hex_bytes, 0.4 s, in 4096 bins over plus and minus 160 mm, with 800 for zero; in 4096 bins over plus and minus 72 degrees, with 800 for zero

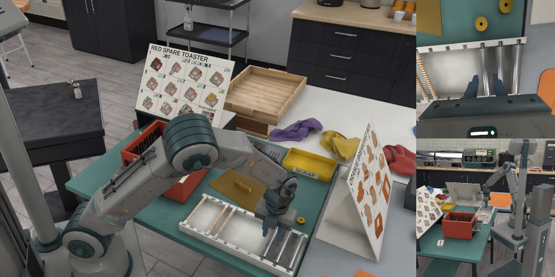R 197 852 690, 0 100 0, 87 0 -49, 32. Base. Camera 913, 0 58 82, 100 0 0

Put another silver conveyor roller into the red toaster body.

800802875800800800B65800800800
